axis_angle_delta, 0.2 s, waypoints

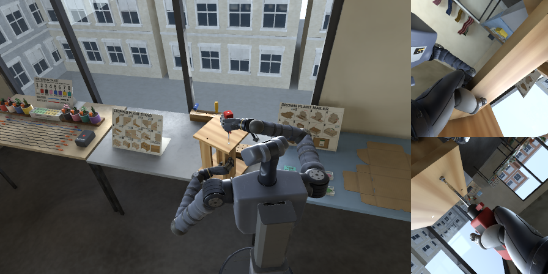R 508 123 1285, 97 21 -9, -23 94 -27, 0, tips 23 33 125, 21 47 113, 5 33 95, -8 32 94, -27 43 104. L 458 113 1002, 76 -60 25, 62 79 1, 11, tips 16 -32 124, 22 -59 125, 4 -59 125, -13 -59 121, -27 -57 109. Base. Camera -663 232 2225, 74 1 -67, -6 -100 -8

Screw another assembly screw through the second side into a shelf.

right position: -0.1 -0.1 -0.8; rotation: -0.28 0.12 -0.95 1.8; thumb: -0.3 2.0 -0.5; index: -0.1 -1.4 -0.8; middle: 0.1 -0.7 -1.7; ring: 0.2 -0.7 -0.9; little: 1.0 -0.7 -0.5
left position: -0.1 0.0 0.0; rotation: -0.83 0.53 0.16 0.4; gripper: 0.0; thumb: 0.6 -5.0 -3.4; index: -0.3 2.8 -1.4; middle: 0.1 1.2 -0.6; ring: 0.1 0.6 -0.2; little: 0.1 0.4 -0.1
